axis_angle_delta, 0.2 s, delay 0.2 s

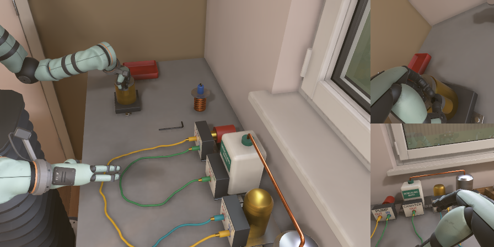R 383 -241 245, 36 70 -61, 89 -45 2, 81, tips 13 -10 103, 18 89 104, 3 90 105. L 459 286 112, 0 0 -100, -48 -88 0, 5, tips 15 -26 91, 15 -52 92, 6 -36 62. Base. Camera 473 -740 751, 16 76 -63, 98 -20 1

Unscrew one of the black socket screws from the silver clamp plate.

right position: 0.0 0.0 0.0; rotation: -0.95 -0.30 -0.01 0.1
left position: 0.0 0.0 -0.1; rotation: -0.01 0.00 -1.00 33.8; gripper: 0.6; thumb: 0.0 0.0 0.0; index: 0.0 0.1 0.0; middle: 0.0 0.0 0.1
base: 0.0 0.0 0.0
